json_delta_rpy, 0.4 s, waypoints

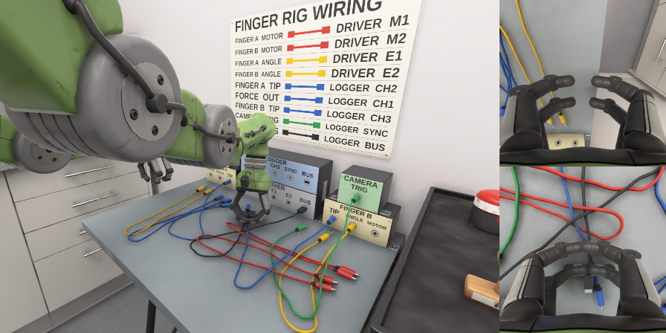R 548 -17 4, -24 -10 -97, -40 91 0, 0, tips 18 -5 132, 18 5 132, -18 16 128, -18 1 129. L 465 312 60, 0 0 -100, 1 100 0, 21, tips 18 18 131, 18 -19 130, -18 -18 131, -18 18 131. Base. Camera 86 -402 370, 73 61 -32, 65 -76 1

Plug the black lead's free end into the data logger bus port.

{"right": {"position": {"x": 1.6, "y": -26.5, "z": 3.3}, "rotation": {"roll": 0.3, "pitch": -2.2, "yaw": -15.7}, "thumb": {"thumb_x": -0.2, "thumb_y": 15.0, "thumb_z": -12.0}, "index": {"index_x": 0.0, "index_y": -24.3, "index_z": -19.5}, "middle": {"middle_x": 0.0, "middle_y": -19.3, "middle_z": -10.3}, "ring": {"ring_x": 0.0, "ring_y": 19.3, "ring_z": -15.7}}, "left": {"position": {"x": 0.0, "y": -0.9, "z": 0.3}, "rotation": {"roll": -0.1, "pitch": -0.1, "yaw": -0.3}, "grip": 0.18, "index": {"index_x": 0.0, "index_y": 0.1, "index_z": 0.1}, "middle": {"middle_x": 0.0, "middle_y": 0.1, "middle_z": 0.1}, "ring": {"ring_x": 0.0, "ring_y": -0.2, "ring_z": 0.0}}, "base": {"forward": -0.3, "left": -0.5, "turn_left": 0.0}}
